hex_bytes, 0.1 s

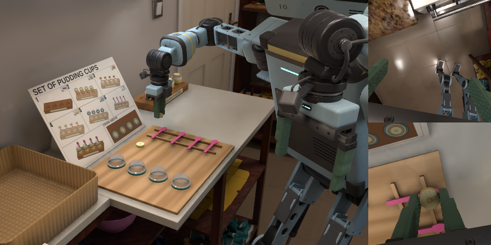R -80 617 1378, 0 100 1, 48 -1 88, 27. L 209 336 557, 0 100 0, -51 0 86, 110. Base. Camera 1560, 1 43 90, 100 -2 0

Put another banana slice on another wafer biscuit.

8938F67E0800800800C32800800800800800800000800800800
